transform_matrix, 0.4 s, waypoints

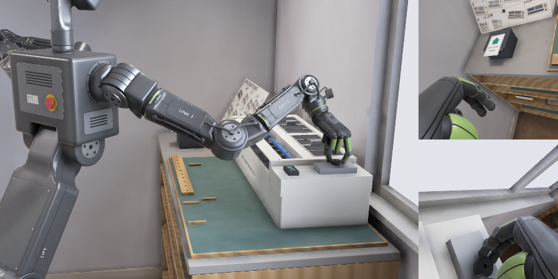R 418 -679 196, 0 1 -100, -13 -99 -1, 20, tips 14 29 124, 24 64 125, 6 65 125, -9 41 58, -21 40 53. L 410 249 249, 1 1 -100, -100 1 -1, 47, tips 15 -16 125, 24 -78 126, 6 -78 126, -10 -40 66, -21 -39 59. Base. Camera -948 -1238 639, 78 57 -26, 59 -80 1
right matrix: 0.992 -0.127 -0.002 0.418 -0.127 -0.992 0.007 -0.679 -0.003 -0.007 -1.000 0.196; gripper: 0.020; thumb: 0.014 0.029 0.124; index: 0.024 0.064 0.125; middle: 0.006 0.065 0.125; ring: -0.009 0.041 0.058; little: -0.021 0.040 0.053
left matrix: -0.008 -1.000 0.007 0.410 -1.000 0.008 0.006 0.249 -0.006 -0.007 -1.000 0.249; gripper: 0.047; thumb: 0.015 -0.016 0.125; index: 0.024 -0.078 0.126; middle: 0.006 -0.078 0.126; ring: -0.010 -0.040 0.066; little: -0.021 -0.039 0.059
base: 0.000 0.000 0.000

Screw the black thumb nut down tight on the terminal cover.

right matrix: 0.982 -0.186 -0.005 0.418 -0.186 -0.983 0.001 -0.681 -0.005 0.000 -1.000 0.198; gripper: 0.029; thumb: 0.014 0.025 0.124; index: 0.024 0.071 0.125; middle: 0.006 0.071 0.125; ring: -0.009 0.040 0.060; little: -0.021 0.039 0.054
left matrix: -0.008 -1.000 0.008 0.410 -1.000 0.008 0.004 0.250 -0.004 -0.008 -1.000 0.249; thumb: 0.015 -0.015 0.125; index: 0.024 -0.079 0.126; middle: 0.006 -0.079 0.126; ring: -0.010 -0.041 0.066
